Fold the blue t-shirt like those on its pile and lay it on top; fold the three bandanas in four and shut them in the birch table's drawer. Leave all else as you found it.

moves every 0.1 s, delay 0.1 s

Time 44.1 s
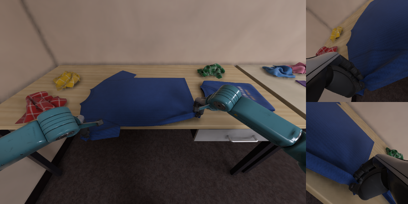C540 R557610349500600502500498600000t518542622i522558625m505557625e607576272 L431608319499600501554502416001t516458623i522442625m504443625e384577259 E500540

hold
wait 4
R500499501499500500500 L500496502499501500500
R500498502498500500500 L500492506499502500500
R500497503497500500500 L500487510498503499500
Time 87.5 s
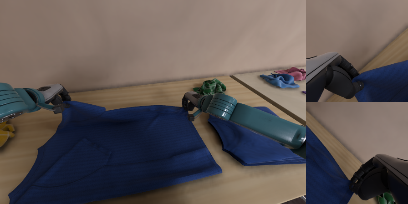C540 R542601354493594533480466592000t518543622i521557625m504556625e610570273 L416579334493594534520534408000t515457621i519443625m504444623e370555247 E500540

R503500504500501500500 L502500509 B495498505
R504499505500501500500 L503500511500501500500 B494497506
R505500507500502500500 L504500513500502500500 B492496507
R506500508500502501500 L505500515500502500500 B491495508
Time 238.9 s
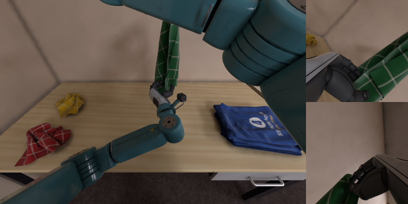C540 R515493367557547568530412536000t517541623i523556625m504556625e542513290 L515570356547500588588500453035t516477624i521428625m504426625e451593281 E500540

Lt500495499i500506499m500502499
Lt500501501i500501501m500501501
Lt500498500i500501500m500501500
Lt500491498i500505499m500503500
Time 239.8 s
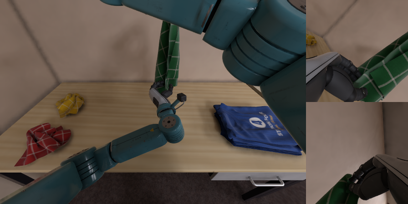C540 R515493367557547568530412536000t517541623i523556625m504556625e542513290 L515570356547500588588500453027t515473624i521432625m504430625e451593281 E500540

Lt500500501i500501500m500502500
Lt500498500i500503500m500504500
Lt500501500i500499500m500500501
Lt500494498i500504499m500502499
Lt500499500i500501500m500502500
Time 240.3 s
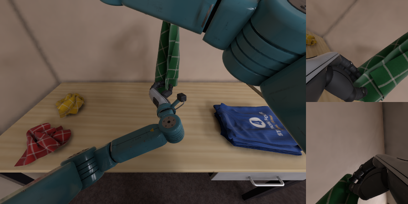C540 R515493367557547568530412536000t517541623i523556625m504556625e542513290 L515570356547500588588500453022t515471624i521435625m504433626e451593281 E500540

Lt500499500i500501500
Lt500494499i500504499m500503500
Lt500501500i500500501m500502500
Lt500499500i500501500
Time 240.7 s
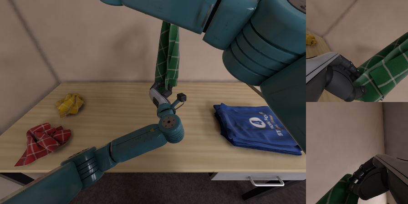C540 R515493367557547568530412536000t517541623i523556625m504556625e542513290 L515570356547500588588500453015t515467623i521438625m504436625e451593281 E500540

Lt501494498i500505499m500503499
Lt500501501i500501500m500501500
Lt500496499i500504499m500502499
Lt499504502i500498501m500501501
Lt500499500i500501500m500501500
Lt501492497i500505498m500503499
Lt500498500i500502500m500504500
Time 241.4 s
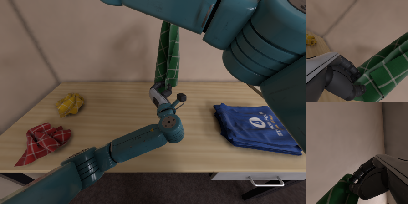C540 R515493367557547568530412536000t517541623i523556625m504556625e542513290 L515570356547500588588500453011t515466624i521441625m504439625e451593281 E500540

Lt500499500m500501500
Lt500493498i500504499m500502499
Lt499501502i500500501m500501501
Lt500496499i500503499m500502500
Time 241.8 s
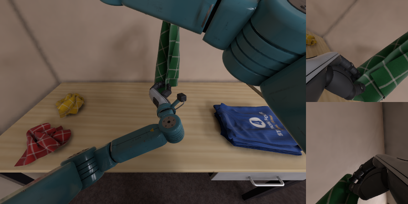C540 R515493367557547568530412536000t517541623i523556625m504556625e542513290 L515570356547500588588500453001t516459622i521445624m504442624e451593281 E500540

Lt501490496i499508497m500505499
Lt503478490i499515493m500509496
Li499514494
Li499514494
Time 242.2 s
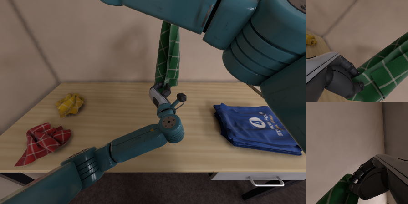C540 R515493367557547568530412536000t517541623i523556625m504556625e542513290 L515570356547500588588500453000t515457622i521446624m504448623e451593281 E500540

hold
L500500500t503481491i499514494m501504498
Lm501505498
hold
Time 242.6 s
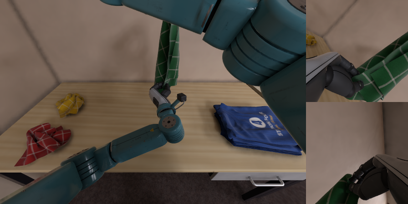C540 R515493367557547568530412536000t517541623i523556625m504556625e542513290 L515570356547500588588500453000t515456622i521446624m504448623e451593281 E500540

Li499515494
hold
hold
Lt502480491m500505498
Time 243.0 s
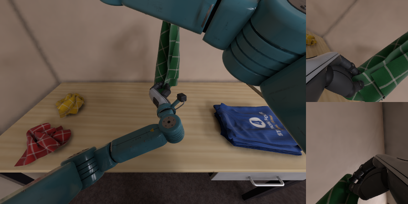C540 R515493367557547568530412536000t517541623i523556625m504556625e542513290 L515570356547500588588500453000t516456622i524448624m504448623e451593281 E500540

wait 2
Lm501505498
Li495515493
Lt502480491
hold
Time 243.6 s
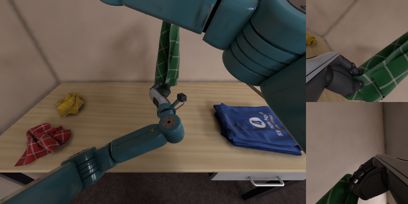C540 R515493367557547568530412536000t517541623i523556625m504556625e542513290 L515570356547500588588500453000t514455622i520447625m505449623e451593281 E500540

Li501516493
Lm500505498
hold
Lm500506497
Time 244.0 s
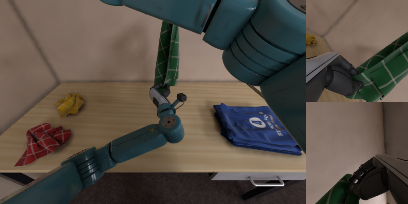C540 R515493367557547568530412536000t517541623i523556625m504556625e542513290 L515570356547500588588500453000t516455622i522447625m505448624e451593281 E500540

hold
Lm500507497
R501501500 L498500500500500501500
R504502499499499501500 L494499499499502503500
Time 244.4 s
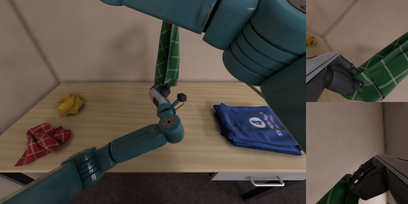C540 R515493367557547568530412536000t517541623i523556625m504556625e542513290 L515570356547500588588500453000t516455622i522447625m504449624e451593281 E500540

R507504497497499502500 L488498498498503506500t503479490i498517492
R511505496496498502500e518494502 L482497498497504509500
R513506495496498502500e521492501 L479496498496505511500
R514506495496498503500e520493501 L478495497496506511500
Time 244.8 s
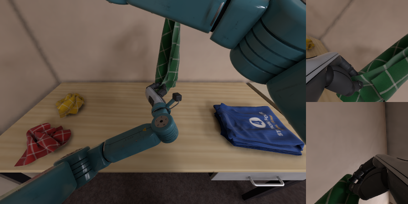C540 R519495366554551567531414540000t517541623i523556625m504556625e549511291 L509569355551508586585508449000t513455622i516446625m504451623e441593282 E500540

R513508495495498504500e519498502 L478496497496506511500t505479490
R512508495495498503500e518499502 L478495498497506512500
R512509495495498503500 L480493498497506512500
R511510495495498503500 L481492497496506512500
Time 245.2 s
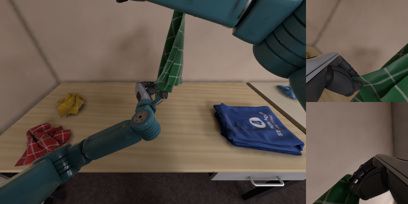C540 R524498364550557565533418547000t517541623i523556625m504556625e557511292 L501568354556522580578518441000t514455622i517446625m504451623e428590283 E500540

R511511495495499503500 L481492497496506512500e472486503
R511511495495498503500 L481492498496506512500e472483503
R510511495495498503500 L481492498496506512500e473483502
R510512494495498503500 L482491498496506511500e475483501
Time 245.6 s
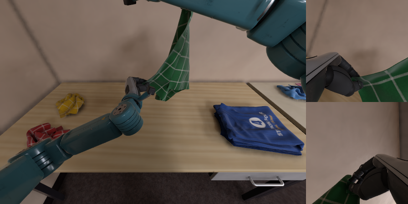C540 R529504361544565562535424554000t517541623i523556625m504556625e564512293 L492565352557538573568528432000t514455622i517446625m504450623e417584284 E500540

R509513494495498503500 L482491498496506511500e477482501
R508512495495498503500 L483490498496506512500e478481501
R508513495495498503500 L484490499496506512500e479480500
R508513494495498503500 L484490499496506512500
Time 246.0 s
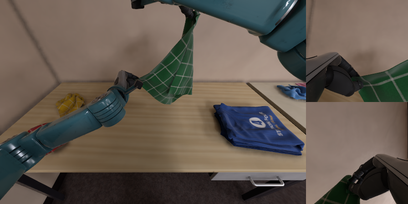C540 R532508359540570559537429560000t517541623i523556625m504556625e570515293 L485562351556549566558534426000t514455622i517446625m504450623e407576284 E500540

R508514494495499503500 L484489498496506512500
R507514495495499503500 L485488498496506511500
R506515495495498503500 L486488499496506511500
R507515494495498503500 L486489499496505512500
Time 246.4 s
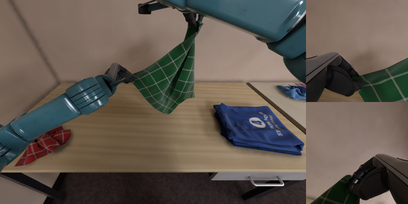C540 R535516356535576555538435566000t517541623i523556625m504556625e575518294 L478557350552563558543539419000t514455622i517446625m504450623e400568283 E500540

R506515494495498504500e514504498 L486488499496505512500
R505516494495498503500e511502498 L487488498496506512500
R504516494495498503500e511503498 L488487498496506512500
R504516494495498503500e511506499 L489487499496506511500
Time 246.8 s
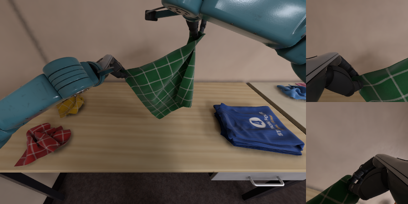C540 R537521354530581551539441571000t517541623i523556625m504556625e580520293 L473553349545574551531540414000t514455622i517446625m504450623e396559283 E500540

R504517495495498503500e511505499 L489486499496506511500e496488499
R504517494495498503500e511501497 L489486499496506512500e494479499
R502518494495498503500e511498496 L490487499496506512500e495476500
R502517494495498503500e510497495 L491486499496506512500e498477501
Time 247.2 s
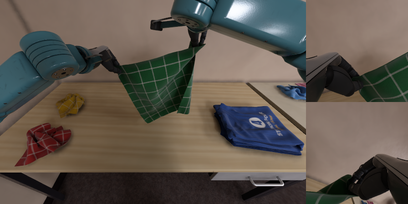C540 R538529351525585546539448576000t517541623i523556625m504556625e585521292 L468548349536583543517539410000t514455622i517446625m504450623e394551283 E500540

R501517494495498503500e509496495 L492486499496506512500
R501519494495498503500e509496495 L493485499496506512500
R500517495495498503500e509496495 L494486499496505510500
R501512495496498503500e507497496 L494488499497504508500
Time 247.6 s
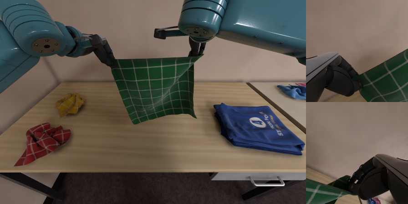C540 R538537348520589540538455581000t517541623i523556625m504555624e589519290 L464541348523591534501535406000t514455622i517446625m504451623e394544284 E500540

R501509497e505498497 L495494500498503506500
R501505499e502500499
hold
L499499500
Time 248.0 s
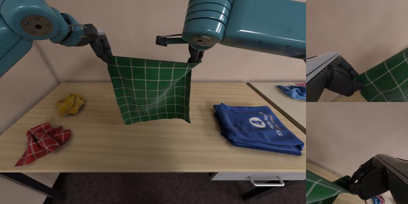C540 R538540347518591539538457582000t517541623i523556625m504555624e590519289 L463540347519593532497533406000t514455622i517446625m504451623e395541284 E500540

hold
L499500500
hold
hold
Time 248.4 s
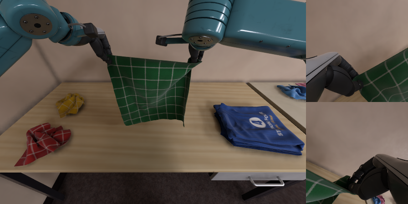C540 R538540347518591539538458582000t517541623i523556625m504555624e590519289 L463540347519593532497533406000t514455622i517446625m504451623e395541284 E500540

hold
hold
hold
hold
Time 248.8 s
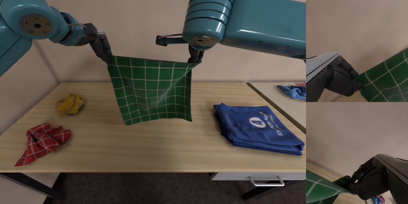C540 R538540347518591539538458582000t517541623i523556625m504555624e590519289 L463540347519593532497533406000t514455622i517446625m504451623e395541284 E500540

hold
hold
hold
hold
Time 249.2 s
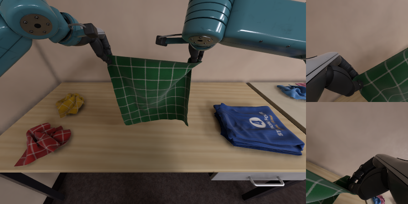C540 R538540347518591539538458582000t517541623i523556625m504555624e590519289 L463540347519593532497533406000t514455622i517446625m504451623e395541284 E500540

hold
R502503497499501500500 L499504497
R504506493498502501500e503496497 L498507493498500500500
R505511488498503501500e505493495 L497512488496500500500
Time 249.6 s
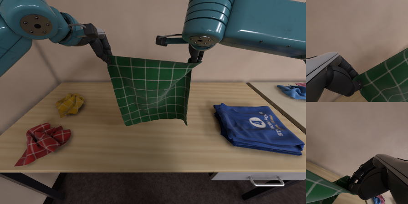C540 R538541346517591537540459582000t518541623i523556625m504555624e590518289 L463541346519593531496532405000t514455622i517446625m504451623e394542284 E500540

R506513484497503501500e506492494 L497514485495500500500
R507516483497504501500e507491493 L497516483494500500500
R508516483496504501500e506491493 L496517484494500500500
R508517486496504501500e506493494 L496517486494501501500
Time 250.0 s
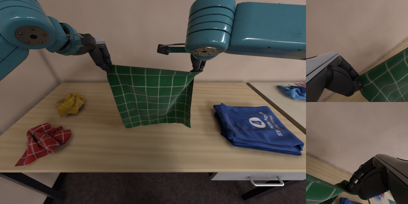C540 R540547340517593534544462582000t518541623i523556626m504554624e592515287 L463547340519595525496526403000t514455622i517446625m504451623e392544282 E500540

R508517490496504502500e505495495 L496517491494501501500
R507518501494504503500e504502499 L496518501494500501500
R506518512493503503500e502506502 L496519512494500500500
R506519518494502502500t499523490e500511505 L497520518495500500500
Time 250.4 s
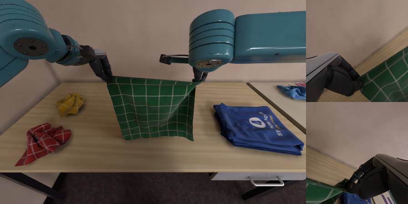C540 R541555338514596525550472582000t520541623i523557626m504551623e593515286 L462555338519597515493517402000t515455622i517446625m504451623e392546281 E500540

R505518518495502502500e501512505 L497519519496500500500
R505518519496501502500m500496499e499511505 L496518519
R504517520497501501500 L496516520499499501500
R504516521498500500500i496480491 L496517521499499501500
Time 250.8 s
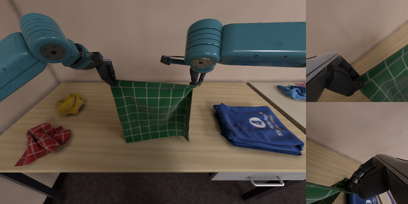C540 R542561345511598519552478583000t520541623i523558626m504551623e592519289 L462561345519598511492513401000t515455622i517446625m504451623e394550283 E500540

R504515521498500501500 L497516521499499500500
R504515521t499524489i498479491m501497498 L496516521499499500500
R503516521499500501500t497522490 L497516521499499500500
R502516521498500501500 L497517521
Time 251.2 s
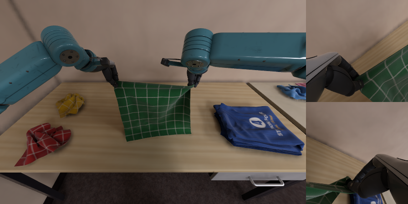C540 R542568353510598516552481583000t522543623i516556625m505548621e590524291 L462568353518598509492511401000t515455622i517446625m504451623e397552285 E500540

R503516521498500501500m500499500 L497517521499500500500
R503516520498500500500 L498516521
R503516520499500500500 L498516520499499500500
R502516521499500500500 L497517520
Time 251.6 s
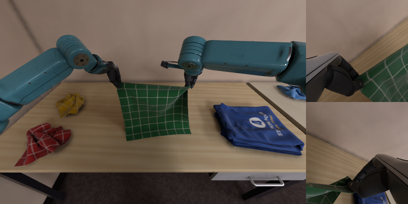C540 R542574361508599513553485584000t522543623i516556625m505548622e586528294 L462574361518598507492509401000t515455622i517446625m504451623e401555287 E500540

R502516521e490508505 L497518520
R503517520500500500500e492509504 L497518520
R503517519e492510504 L498518519502499500500
R503517519e491511504 L498518519
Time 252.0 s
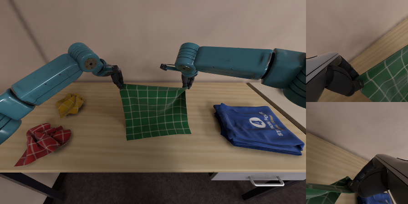C540 R542582370507599511553487584000t522544623i516556625m505548622e582532296 L462582370519598507492509401000t515455622i517446625m504451623e405557289 E500540

R502517519e488511505 L497518519502499500500
R503517520 L497517520
R503517520 L497518519502499500500
R503517519 L498518519
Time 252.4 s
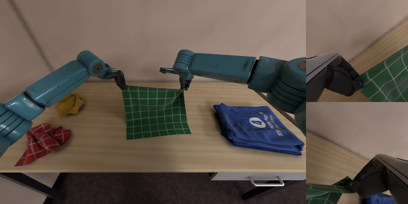C540 R542588377507599511553487584000t522544623i516556625m505548622e576537298 L462588377519598509493511401000t515455622i517446625m504451623e410560291 E500540

R503517519 L497519519502499501500
R503517519 L497518519
R503517519 L498518518
R503514516 L497514515501499500500
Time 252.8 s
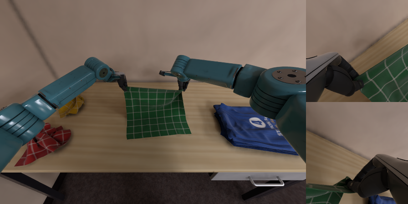C540 R542595385507599511553487584000t522544623i516556625m505548622e568542300 L462595385518598511493512401000t515455622i517446625m504451623e416561293 E500540

R503510512 L497511511502499500500
R503505506 L497506506
hold
hold
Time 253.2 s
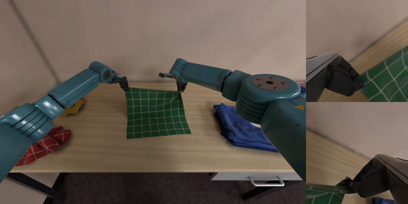C540 R542598389507599512553486584000t522544623i516556625m505548622e564545300 L462598389519597512493514401000t515455622i517446625m504451623e418562294 E500540

hold
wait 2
R501502501501499498500 L500503498502498500500
R499503500503498498500 L503504494504497500500e489505495
R499504495504497497500 L504506487506497500500
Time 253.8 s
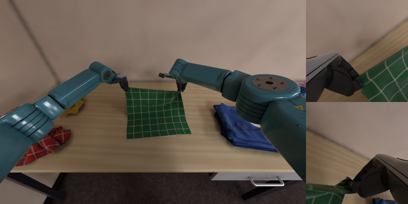C540 R542599389508599513552485584000t522544623i516556625m505548622e565545300 L463599388518597514495516401000t515455622i517446625m504451623e417563293 E500540

R501505491504497497500 L504506482507497501500
R503505488504497497500m500498499 L504506480507496501500
R503505487504497497500e519495497 L504506479507496501500
R503506486504497498500 L504507480507497501500
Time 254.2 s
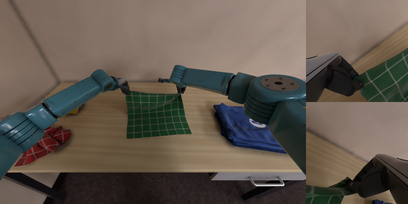C540 R542601384511597520547477585000t522544623i516556625m504548622e573544299 L464601380516595526500527404000t515456623i517446625m504451623e409568288 E500540

R503508486503498498500 L503508481506498502500
R503511485502499499500 L503510482505498502500
R503512485502499499500 L503512483504498501500
R503513484502499499500 L503513484504498501500
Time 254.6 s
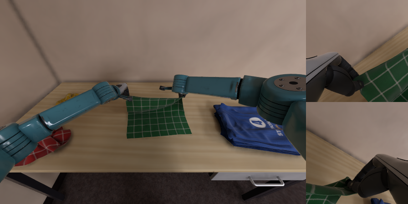C540 R544605378513596525545472585000t522544623i516556625m504548622e579545298 L466605373513593534502534406000t515456623i517446625m504451623e406574284 E500540

R503513484502499499500 L503513484505497501500
R503513484502499499500 L503513483505497502500
R503513484502499499500 L503513483504498502500e497510491
R503513484501499499500 L503513484504498501500e497509491
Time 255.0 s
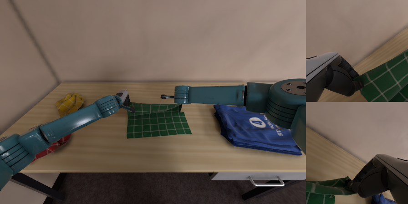C540 R545609373513595528543469585000t522544623i516556625m504548622e584547296 L467609367510591541505540409000t515456623i517446625m504451623e404580280 E500540

R503513484501499499500 L502513485505498501500
R503513485502499498500e506503498 L503514484504498502500
R502514485 L503514485504498502500
R503514486501499499500 L503515486504498502500
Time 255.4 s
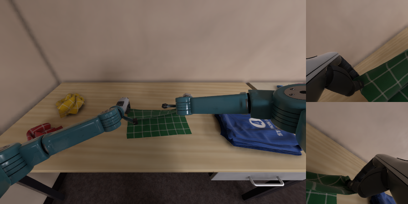C540 R546615366515594531541466585000t522544623i516556625m504548622e586549296 L468615361506588546506546411000t515456623i517446625m504451623e404585276 E500540

R503516487501499499500 L502516486504498502500
R502516488502499499500 L502517487504498502500
R502516488 L502517488504498502500
R502516488501500499500 L502516488504499503500
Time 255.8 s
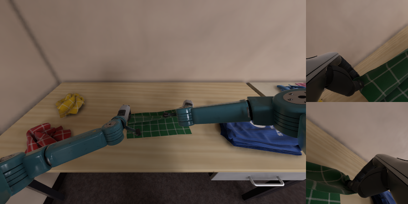C540 R547621361515593533540464584000t522544623i516556625m504548622e588553295 L469621355503586552508551415000t515456623i517446625m504451623e405590272 E500540

R503516488501499499500e502507498 L502516487504499503500
R502517487502499499500e501507498 L502517487504499502500
R502516487e501509498 L502517487504498502500
R502517488501499499500e501510498 L502517488504498503500
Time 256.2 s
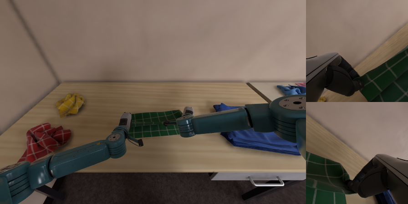C540 R547628356516592535538461584000t522544623i516556625m504548622e588557294 L470628350499582557507557418000t516456623i517446625m504451623e407595268 E500540

R503516489501499499500e501510498 L502516488504499503500
R502513490e501508498 L502513490503499502500
R502510492501500500500e501506498 L501509492502499501500
L501505496
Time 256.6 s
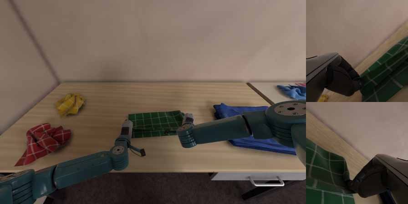C540 R548634351516592536537460584000t522544623i516556625m504548622e589560293 L471634346495579560507561421000t516456623i517446625m504451623e409599266 E500540

L500502499501500500500
R500500500
hold
hold
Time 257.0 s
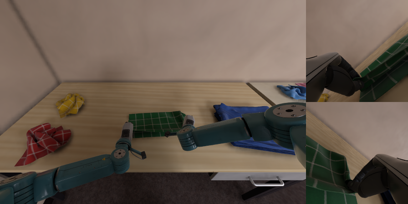C540 R548635351516591537538460583000t522544623i516556625m504548622e588560293 L471635345495579561507562421000t516456623i517446625m504451623e409599265 E500540

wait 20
R501501500
R501501499 L499501500
R501502499 L499502499
R501503498 L499502498
R501503498 L499502498
